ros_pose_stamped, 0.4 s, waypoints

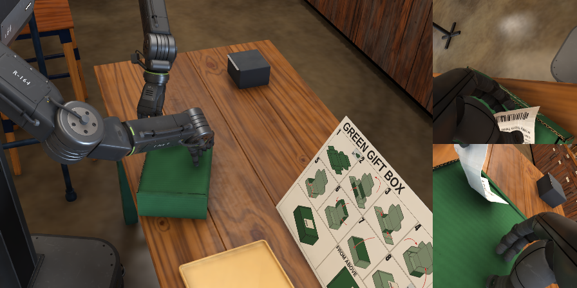R 508 4 872, 7 0 -100, -1 100 0, 25, tips 12 21 104, 20 59 105, 5 58 105, -8 34 56, -18 33 50. L 382 79 921, 12 21 -97, 30 92 23, 25, tips 13 -21 104, 21 -58 106, 5 -59 105, -8 -34 55, -18 -33 50. Base. Camera 604 -988 1759, -4 76 -64, 100 7 3
right_pose: {position: {x: 0.5077, y: 0.0035, z: 0.8724}, orientation: {x: -0.006, y: 0.999, z: 0.001, w: 0.034}}
right_gripper: {position: 0.0251}
right_thumb: {thumb_x: 0.0124, thumb_y: 0.0207, thumb_z: 0.1045}
right_index: {index_x: 0.0198, index_y: 0.0587, index_z: 0.1052}
right_middle: {middle_x: 0.0051, middle_y: 0.0581, middle_z: 0.1053}
right_ring: {ring_x: -0.0083, ring_y: 0.0336, ring_z: 0.0555}
right_little: {little_x: -0.0180, little_y: 0.0330, little_z: 0.0502}
left_pose: {position: {x: 0.3816, y: 0.0789, z: 0.9213}, orientation: {x: 0.159, y: 0.980, z: 0.112, w: 0.043}}
left_gripper: {position: 0.0248}
left_thumb: {thumb_x: 0.0127, thumb_y: -0.0209, thumb_z: 0.1043}
left_index: {index_x: 0.0205, index_y: -0.0579, index_z: 0.1057}
left_middle: {middle_x: 0.0052, middle_y: -0.0586, middle_z: 0.1055}
left_ring: {ring_x: -0.0085, ring_y: -0.0337, ring_z: 0.0552}
left_little: {little_x: -0.0181, little_y: -0.0329, little_z: 0.0501}
base: {forward: 0.0000, left: 0.0000, turn_left: 0.000}

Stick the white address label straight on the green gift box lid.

right_pose: {position: {x: 0.5074, y: 0.0030, z: 0.8687}, orientation: {x: -0.006, y: 0.999, z: 0.002, w: 0.034}}
right_gripper: {position: 0.0271}
right_thumb: {thumb_x: 0.0123, thumb_y: 0.0200, thumb_z: 0.1050}
right_index: {index_x: 0.0206, index_y: 0.0603, index_z: 0.1061}
right_middle: {middle_x: 0.0051, middle_y: 0.0589, middle_z: 0.1055}
right_little: {little_x: -0.0178, little_y: 0.0330, little_z: 0.0502}
left_pose: {position: {x: 0.4220, y: 0.0972, z: 0.9036}, orientation: {x: -0.004, y: 0.999, z: 0.004, w: 0.034}}
left_thumb: {thumb_x: 0.0128, thumb_y: -0.0208, thumb_z: 0.1042}
left_index: {index_x: 0.0195, index_y: -0.0579, index_z: 0.1057}
left_middle: {middle_x: 0.0055, middle_y: -0.0585, middle_z: 0.1052}
left_ring: {ring_x: -0.0086, ring_y: -0.0329, ring_z: 0.0547}
left_little: {little_x: -0.0179, little_y: -0.0329, little_z: 0.0501}
base: {forward: 0.0000, left: -0.0002, turn_left: -0.001}
